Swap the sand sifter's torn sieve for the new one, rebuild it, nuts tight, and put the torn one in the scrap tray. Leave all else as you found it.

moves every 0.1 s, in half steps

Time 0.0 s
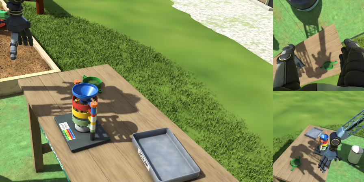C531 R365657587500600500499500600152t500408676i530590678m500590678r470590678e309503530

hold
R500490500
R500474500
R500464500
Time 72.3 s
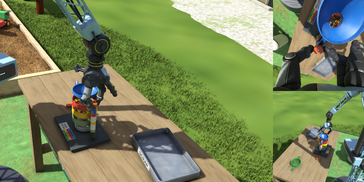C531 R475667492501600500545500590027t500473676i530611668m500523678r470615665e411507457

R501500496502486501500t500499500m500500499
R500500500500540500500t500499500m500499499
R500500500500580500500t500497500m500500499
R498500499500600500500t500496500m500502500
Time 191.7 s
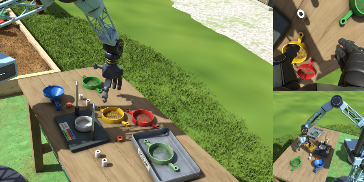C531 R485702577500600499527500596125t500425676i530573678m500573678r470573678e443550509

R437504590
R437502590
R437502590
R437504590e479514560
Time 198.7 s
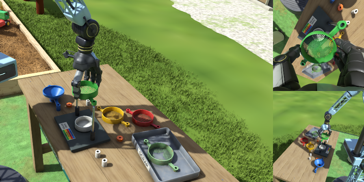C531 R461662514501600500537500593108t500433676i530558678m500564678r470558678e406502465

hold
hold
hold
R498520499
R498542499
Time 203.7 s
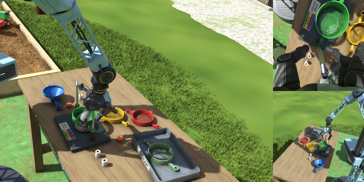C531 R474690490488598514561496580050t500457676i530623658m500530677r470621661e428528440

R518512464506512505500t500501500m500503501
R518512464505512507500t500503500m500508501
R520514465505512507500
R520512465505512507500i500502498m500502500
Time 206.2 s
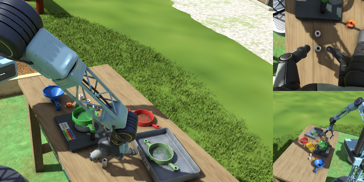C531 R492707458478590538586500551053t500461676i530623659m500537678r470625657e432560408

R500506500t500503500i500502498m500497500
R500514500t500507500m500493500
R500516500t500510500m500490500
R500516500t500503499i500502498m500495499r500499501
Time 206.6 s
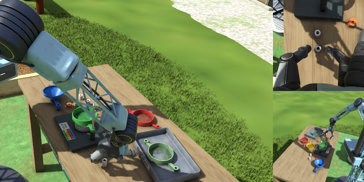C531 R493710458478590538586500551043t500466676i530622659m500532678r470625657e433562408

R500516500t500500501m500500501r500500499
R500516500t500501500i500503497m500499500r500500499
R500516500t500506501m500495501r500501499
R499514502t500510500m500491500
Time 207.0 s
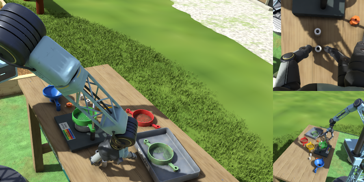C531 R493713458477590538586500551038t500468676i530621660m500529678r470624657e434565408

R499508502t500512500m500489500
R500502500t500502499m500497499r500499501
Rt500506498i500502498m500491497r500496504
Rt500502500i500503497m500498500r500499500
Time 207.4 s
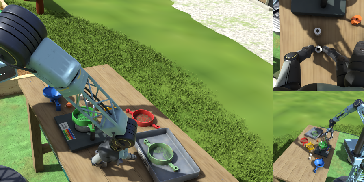C531 R493714458478590538586500551022t500476676i530621660m500521678r470625657e434566408

Rt500504501m500497501
Rt500501500m500498500
R500498500t500506497i500501499m500488495r500499501
R500490500t500511495i500497503m500480491r500497503
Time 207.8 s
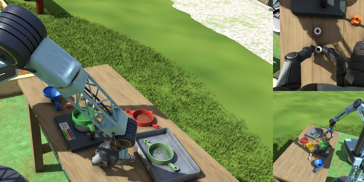C531 R493714458478590538586500551017t500478676i530620661m500518678r470619662e434566408

R499478502t500512495i500493505r500494505
R498452503t500513495i500492506m500481492r500492506
R495430509i500493505r500493505
R490416520i500492505r500494504e471436505
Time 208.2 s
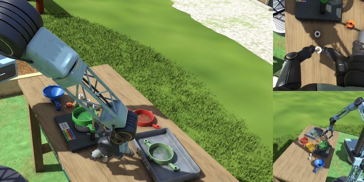C531 R492705459478590538586500551015t500479675i530612667m500517677r470612668e431558408

R483412532i500493504r500495503
R480412542i500494504r500495503
R476416550i500494504r500495503
R474420553i500494503r500494503
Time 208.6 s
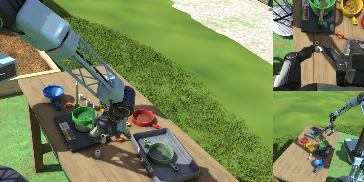C531 R488686467478590537586500551015t500479675i530605672m500517677r470606671e425543412

R472422552i500498501
R474420553i500499500r500496502
R474420553i500498501r500495502
R475422552
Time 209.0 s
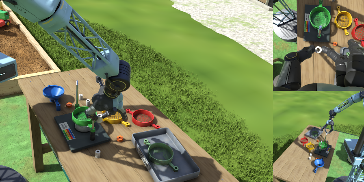C531 R482669479478590537586500551015t500479675i530601674m500517677r470600674e418529419

R476428547
R482444536i500498501r500496502
R489464524
R494484511
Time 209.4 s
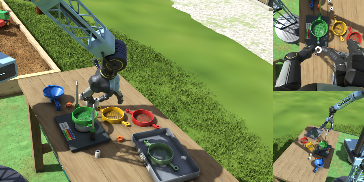C531 R478657487478590537586500551015t500479675i530598675m500517677r470595676e412520424

R498494503
hold
hold
hold
hold
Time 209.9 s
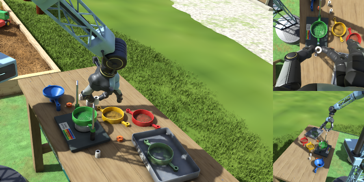C531 R478656487478590538586500551015t500479675i530598675m500517677r470594677e412520424

hold
R493502512
R489504524
R486508527
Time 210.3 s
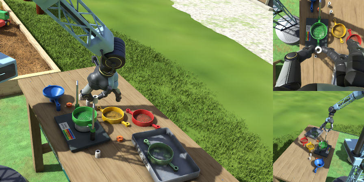C531 R476657491477590538586500551015t500479675i530598675m500517677r470594677e412519425

R490512520
R494514511
R498512503
R500510500
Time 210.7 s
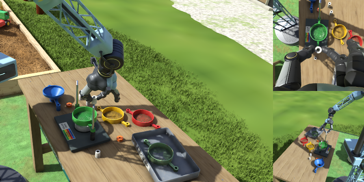C531 R475659493477590538586500551015t500479675i530598675m500517677r470594677e414520426

R500510500
R500506500
hold
hold
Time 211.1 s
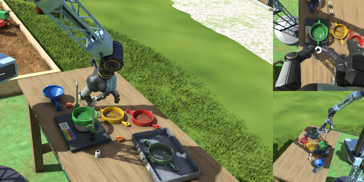C531 R475660493477590538586500551015t500479675i530598675m500517677r470594677e414521426

R500524500
R500550500e525532487
R500570500
R500578500
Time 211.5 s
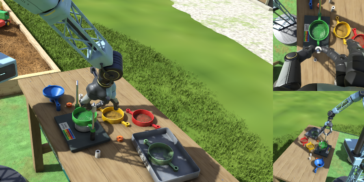C531 R475672492477590538586500551015t500479675i530598675m500517677r470594677e419527424

R500584500
R500582500
R500578500
R499568502
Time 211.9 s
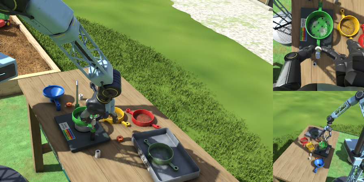C531 R475687492477590538586501551015t500478675i530598675m500517677r470594677e428538423

R500546500
R502526501
hold
hold
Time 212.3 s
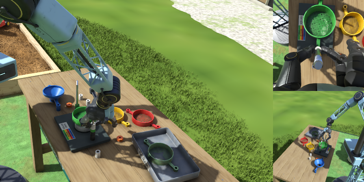C531 R475694492477590538586500551015t500478675i530598675m500516676r470594677e431542423

hold
Rt500510497m500486495
Rt500503499m500495498
Rt500499500m500501500
hold
Rt500499500m500501500
R500498500500498500500m500501500
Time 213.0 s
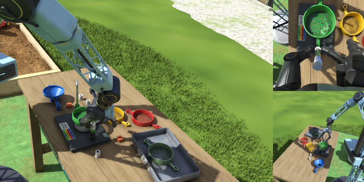C531 R475694493477590538586500551019t500476675i530598675m500518677r470594677e431542423

Rt500497500m500503500
Rt500494500i500509495m500506500r500510495
Rt500493500i500516491m500507501r500517491
Rt500496500i500520487r500521487
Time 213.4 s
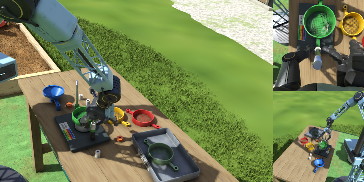C531 R475694492477590537586500552028t500472675i530605672m500523677r470602673e431542423

R500496500i500517488m500504501r500519487
R500480500i500510492r500514489
R499460502i500509492r500510492
R498436503i500505496
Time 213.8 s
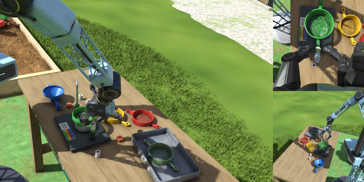C531 R475690493477590537586500552033t500470675i530621661m500527678r470621660e429539423

R497422510i500504496
R490438538i500504496
R483464570i500502498r500501499
R482482595
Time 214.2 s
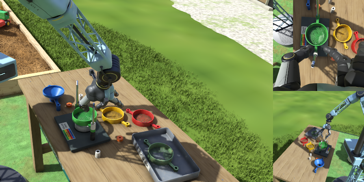C531 R473677501477590537586500552033t500470675i530624657m500527678r470624657e425530428

R480486601500502500500
R477488601
R478488602
R478490602
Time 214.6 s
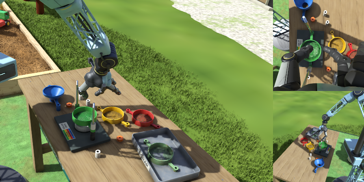C531 R468674525478590537586500551033t500470675i530624657m500527678r470625657e428527441

R477488604
R476488603
R478490602
R478494602
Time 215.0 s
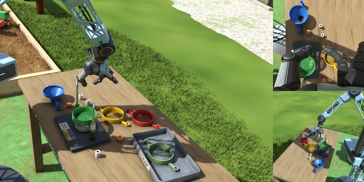C531 R463672548477590537586501551033t500470675i530624657m500527678r470625657e431526456

R478504600
R481534586
R485564567
R492588539
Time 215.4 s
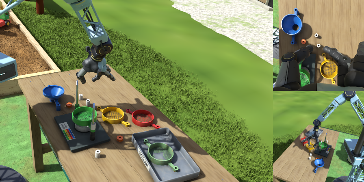C531 R459681565477590537586501551033t500470675i530624657m500527678r470625657e436531470

R498598516501502498500
R500602500
R500596497
R498576499
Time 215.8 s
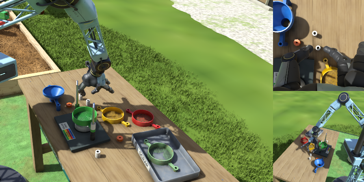C531 R459702566477590538586501550033t500470675i530624657m500527678r470625657e446546475

R498550499
R501524498
hold
R498500499
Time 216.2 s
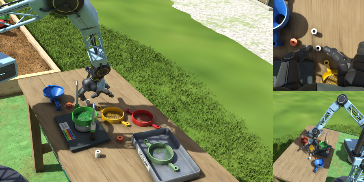C531 R459707566478590538586500550033t500470675i530624657m500527678r470625657e449551476

hold
hold
hold
R500516500
R498530499m500499500
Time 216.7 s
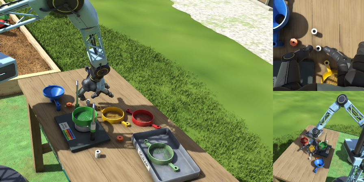C531 R459708566478590538586500550033t500470675i530624657m500527678r470625657e449552477

R498534499t500504500m500495500
R497526500t500508500m500492500
R497514500t500511500m500495500
Rt500504500m500495500
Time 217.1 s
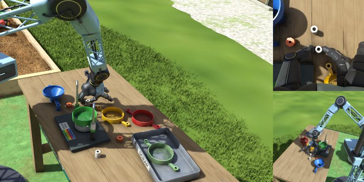C531 R459714566478590538586500550021t500476675i530624657m500521678r470625657e451556478

Rt500504500m500496500
Rt500501500m500495499r500499501
Rt500507498i500495505m500487495r500495504
Rt500512495i500493506m500480491r500493506
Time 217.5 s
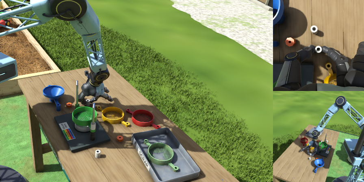C531 R459714566478590538586500550018t500478676i530624658m500519678r470624658e451556478

R500498500t500513494i500493506m500480491r500492506
R500490500t500515495i500492506m500480492r500492506
R500476500t500514495i500492506r500492506
R500450500i500492506r500492505
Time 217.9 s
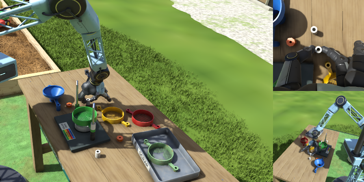C531 R459712566478590538586500550015t500479675i530614666m500518677r470614665e450554478

R498426499i500492505r500492505
R498408496i500492505r500492505
R501402493r500492505e462434468
R498400486i500493504r500492504e460436461
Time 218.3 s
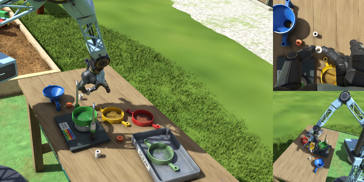C531 R459694565479590538587500550015t500480675i530605671m500518677r470605671e443540473

R496402476r500492504e455434460
R493406467r500492504e450434456
R492412455i500497501r500495503e448440449
R490422441e446444443
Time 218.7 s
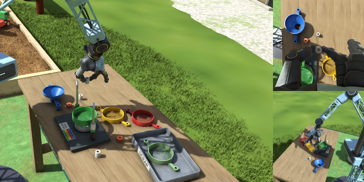C531 R457673558479590538587499550015t500480675i530600674m500518677r470596676e432526464

R487430429i500497501e446450440
R485440422500498503500i500496501e445456437
R486446418e445460437
R486452418e444464441
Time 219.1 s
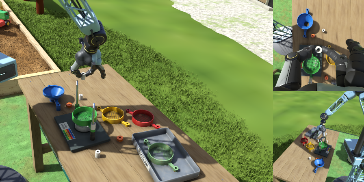C531 R455660542479590538586499551015t500480675i530595676m500518677r470595676e419515451

R485460425e450470451
R491484450e473486469
R497506475e497502485
R501512493e507508495
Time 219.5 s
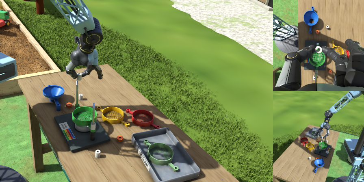C531 R452655531478590538586500551015t500480675i530595676m500518677r470595676e412511444

Re504504501
hold
hold
hold
